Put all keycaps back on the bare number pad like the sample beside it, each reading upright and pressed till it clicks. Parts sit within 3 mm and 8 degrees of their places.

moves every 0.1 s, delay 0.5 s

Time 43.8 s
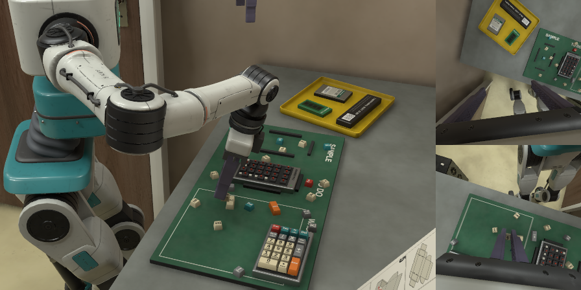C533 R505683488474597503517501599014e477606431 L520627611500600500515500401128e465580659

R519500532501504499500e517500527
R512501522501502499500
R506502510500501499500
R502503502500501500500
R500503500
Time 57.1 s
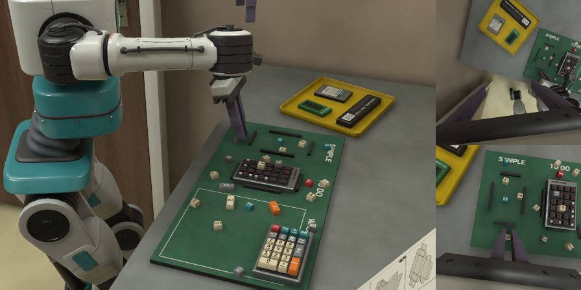C533 R518694559525597491467500406014e507607493 L520627612500600500515500401128e465580659

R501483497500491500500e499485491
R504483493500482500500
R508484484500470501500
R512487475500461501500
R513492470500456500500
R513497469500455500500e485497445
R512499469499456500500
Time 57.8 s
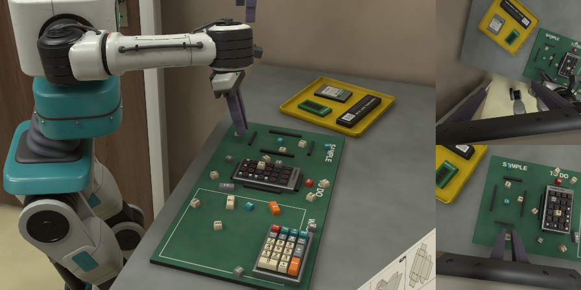C533 R519687557526596495481500402015e506602488 L520628612500600500515500401128e465580659

R511500469499457500500
R510501469500458500500
R510500470500461500500
R508500476500470500500
R505500484499479500500
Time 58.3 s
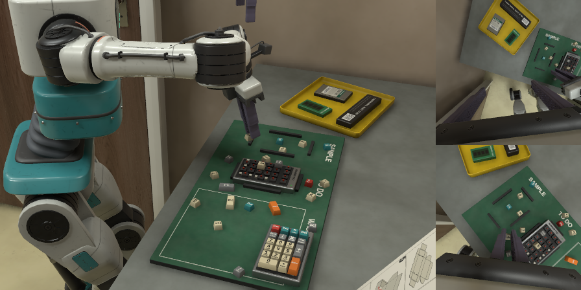C533 R525683542521597515556500417014e500599460 L520627611500600500515500401128e465580659

R502502492499488500500
R501504497
hold
R500502500
hold
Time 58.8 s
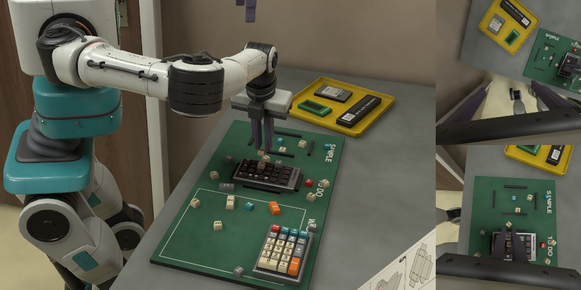C533 R529683528508597524594501465014e491602446 L520627611500600500515500401128e465580659

hold
hold
R500505501
R500509501
R500509500e501501501
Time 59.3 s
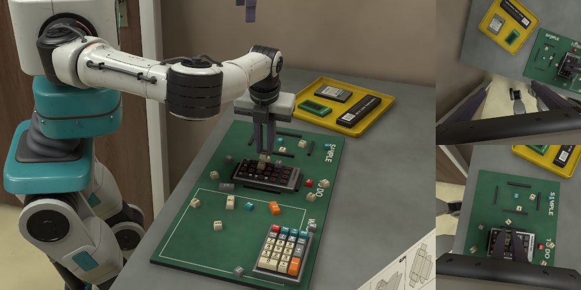C533 R530684527508597524595500469014e491603445 L520627612500600500515500401128e465580659

R500507500e500498500
R500507500e501501501
R500507500
R500510500
R500512500500500500500
R499513499
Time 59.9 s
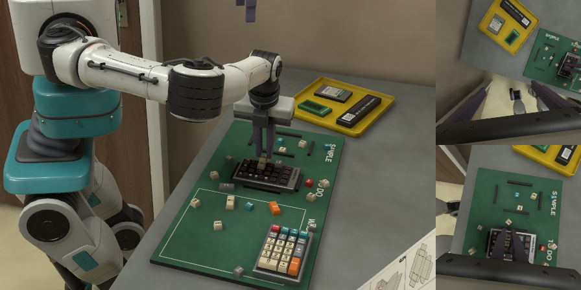C533 R530688528507597524595500469014e492604446 L520627611500600500515500401128e465580659

hold
hold
R499506500
R499501500500500501510
R499500500
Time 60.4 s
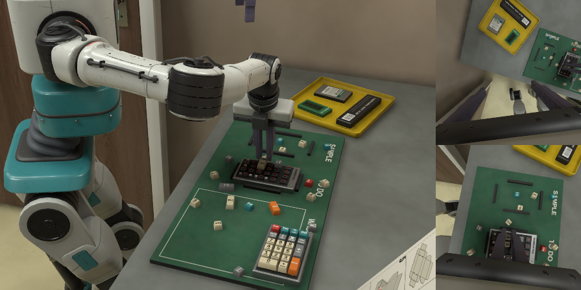C533 R530689528508597524595500469014e492604446 L519627611500600500515500401128e465579659

hold
hold
hold
hold
R501496500
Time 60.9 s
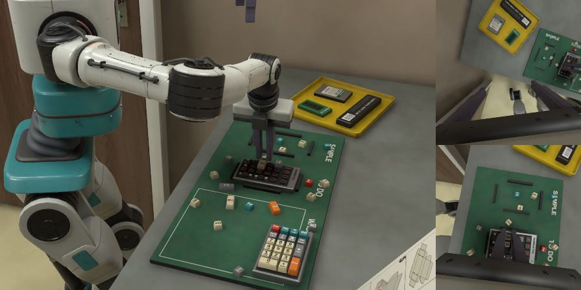C533 R530689528508597524595500469014e492604446 L520628612500600500515500401128e465580659

R499492499500501500500
R490491497500508500500
R479493494500517500500
R467496490500527500500
R459499487500535500500
R456503485500538500500e490498489
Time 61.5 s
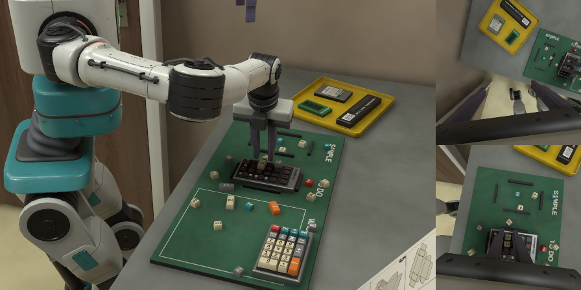C533 R530687528508597525595500469024e492603446 L520627612500600500515500401128e465579659

R458506486500536500500
R470511490500528501500
R482514494500519501500
R492511497500510501500
R498506499
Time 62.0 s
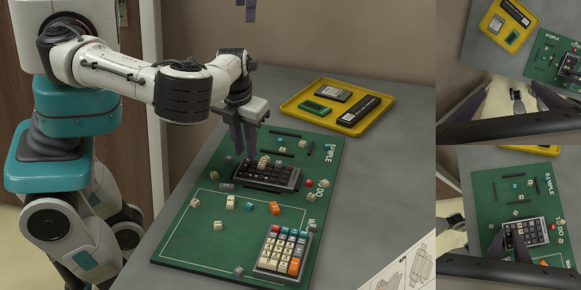C533 R514685523518597519572500430024e485602438 L520627611500600500515500401128e465580659

hold
hold
hold
R500506501
R500511501500501500484
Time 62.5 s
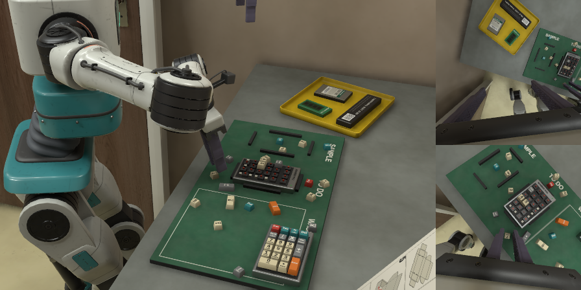C533 R502690519524597511540500409024e486605439 L520627612500600500515500401128e465580659

R500508500
hold
hold
hold
hold
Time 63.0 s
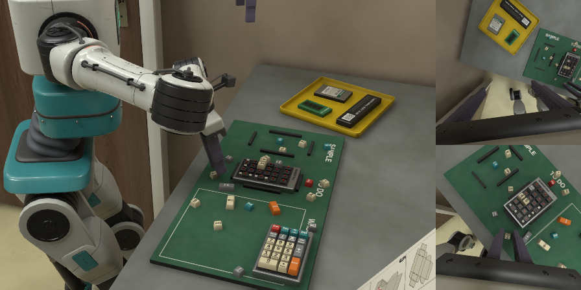C533 R502693519524597510540500408024e487607440 L520627612500600500515500401128e465580659

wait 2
R500494500
R500488500500499500500
R501486501500492500500
R502488502500483500500
R507488504500472500500e490489490
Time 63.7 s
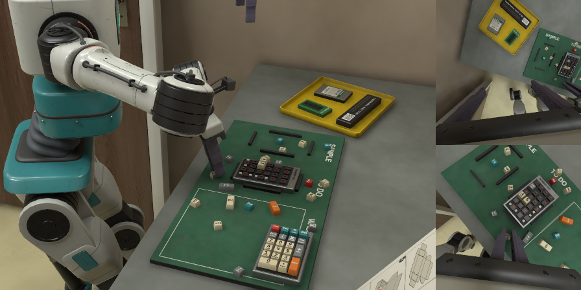C533 R502694519524597510540500408014e487607440 L520627612500600500515500401128e465580659

R512488505500463500500e490488491
R516490506500459500500
R517493506500458500500
R517496505500458500500
R517498505500458500500
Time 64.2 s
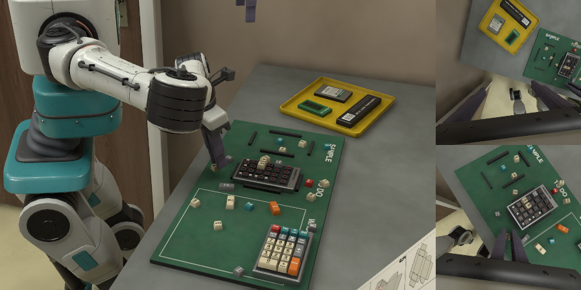C533 R503687520521597516561500421014e484603436 L520628612500600500515500401128e465580659

R517499505500458499500
R517500503500458499500e515499517
R517500502500458499500
R518500502500458499500
R518500502500458499500
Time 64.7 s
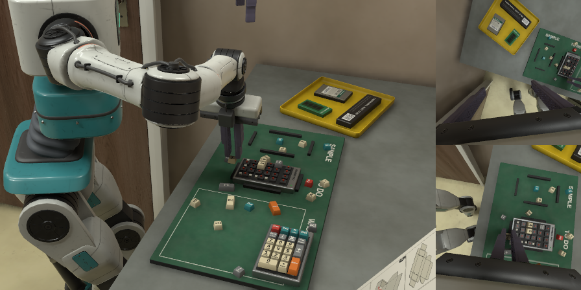C533 R513683523503597526599501487014e484601437 L520627611500600500515500401128e465580659

R518500501499458499500
R518500500499461500500
R517500501500465500500
R513501500500473499500
R509500500500482499500
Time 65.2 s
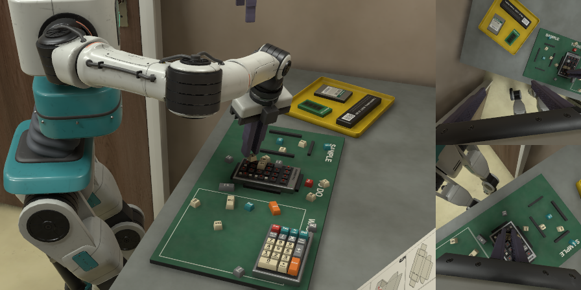C533 R522683524484597521579500561014e493603448 L520627611500600500515500401128e465580659

R505502500500491499500
R502504500
R500504499
R500502499500500500500
hold
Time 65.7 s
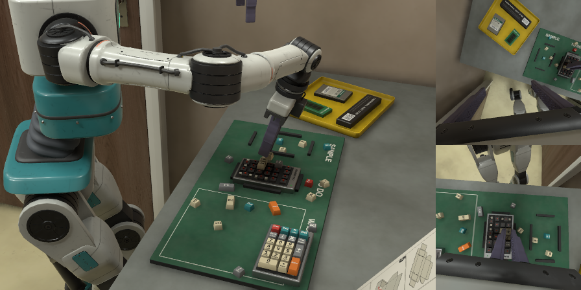C533 R530683524476597509534500594014e500605461 L520627612500600500515500401128e465580659

hold
hold
R500504500
R500508500e501500502
R501509500
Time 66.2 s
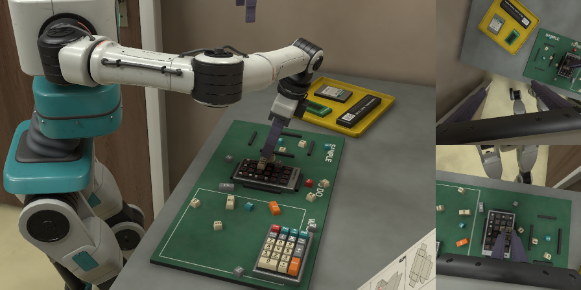C533 R530684524476597508531500595014e500605461 L520627612500600500515500401128e465580659

R501506500
R500507500
R500508500
R500510500
R500512499
R500512499
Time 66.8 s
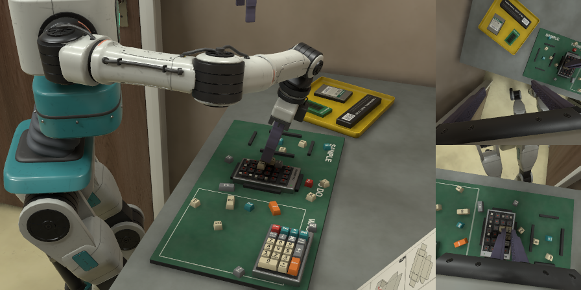C533 R531688524476597508531500595014e501606462 L520628612500600500515500401128e465580659

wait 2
R500506499
R500501499500500501510
hold
R500500500
hold
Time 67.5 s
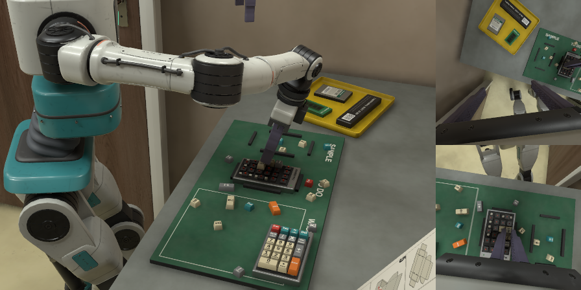C533 R530688524476597508531500595014e501607462 L519627612500600500515500401128e465580659

hold
R500500500
hold
hold
R500496500500500500519
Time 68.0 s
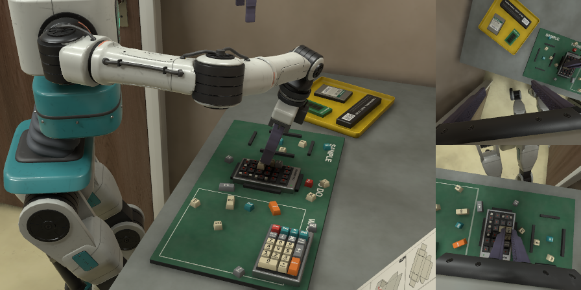C533 R531688524475597508531500595024e501607462 L520627612500600500515500401128e465580659

R499493498500499500500
R493492491500498500500
R486494482500497500500
R478496471500495500500
R472498462500493500500
R469499459500493500500
R469501459500493500500
